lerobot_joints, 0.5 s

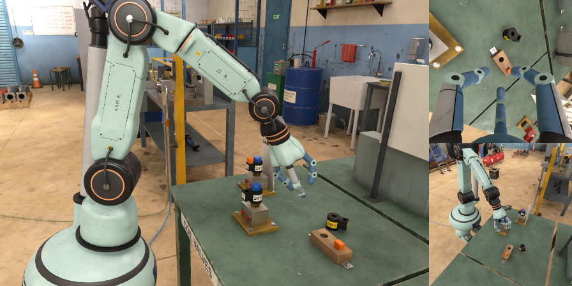R joints 20 -3 122 10 25 34, 426 -152 1024, 44 -14 -89, 40 -86 33, 43, tips 0 -30 146, 25 14 146, -25 16 147. Torso joints 220. Base. Camera -68 -769 1410, 35 88 -33, 93 -36 1
{"j1.pos": 20.3, "j2.pos": -3.4, "j3.pos": 122.3, "j4.pos": 10.1, "j5.pos": 24.7, "j6.pos": 34.3, "grip.pos": 30, "thumb_x.pos": 0.0, "thumb_y.pos": -29.7, "thumb_z.pos": 146.4, "index_x.pos": 25.5, "index_y.pos": 14.2, "index_z.pos": 146.4, "middle_x.pos": -25.3, "middle_y.pos": 15.5, "middle_z.pos": 146.7, "t1.pos": 219.5, "forward.pos": 0.0, "left.pos": 0.0, "turn_left.pos": 0.0}

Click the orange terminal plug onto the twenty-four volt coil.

{"j1.pos": 27.0, "j2.pos": 16.7, "j3.pos": 100.5, "j4.pos": 7.6, "j5.pos": 38.1, "j6.pos": -18.9, "grip.pos": 31, "thumb_x.pos": 0.0, "thumb_y.pos": -29.2, "thumb_z.pos": 146.4, "index_x.pos": 25.8, "index_y.pos": 14.5, "index_z.pos": 146.5, "middle_x.pos": -25.7, "middle_y.pos": 15.7, "middle_z.pos": 146.8, "t1.pos": 219.5, "forward.pos": -0.1, "left.pos": 0.2, "turn_left.pos": 0.0}
